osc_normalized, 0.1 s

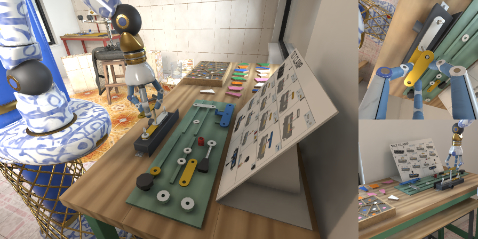R 407 92 970, 8 0 -100, 100 3 8, 41, tips 0 -21 146, 28 17 145, -27 15 145. Base. Camera 704 -356 1246, -34 79 -52, 93 36 -6

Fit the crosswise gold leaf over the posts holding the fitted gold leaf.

[-0.005, -0.004, -0.034, 0.000, 0.000, 0.000, 0.64, 0.000, 0.000, 0.000, 0.000, 0.000, 0.000, 0.000, 0.000, 0.000, 0.000, 0.000, 0.000]
